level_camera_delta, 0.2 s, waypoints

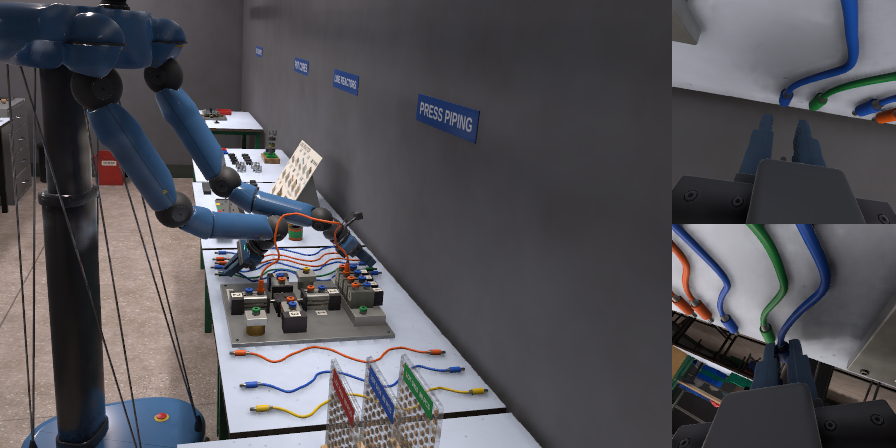R -282 725 1831, -64 73 25, 23 50 -84, 12. L 156 708 1948, 75 64 19, -24 0 97, 24. Base. Camera 1559, 2 29 96, 100 -7 0

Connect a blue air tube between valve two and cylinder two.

R500500500500500500488 L503506501500500500500 B500500500
